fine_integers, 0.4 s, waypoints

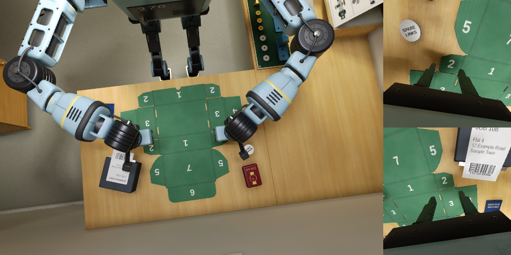R 549 -151 982, 0 7 -100, 0 -100 -7, 55. L 565 148 924, 1 -10 -99, 1 -99 10, 55. Base. Camera 635 16 1827, -13 1 -99, 14 99 0
54932,-15076,98248,-30761,-13,-24,5472,56463,14813,92374,30373,87,125,5464,0,0,0

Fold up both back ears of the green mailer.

56565,-15737,92284,-30549,76,-23,5472,56471,14850,92369,30374,97,117,5464,4,-16,-1
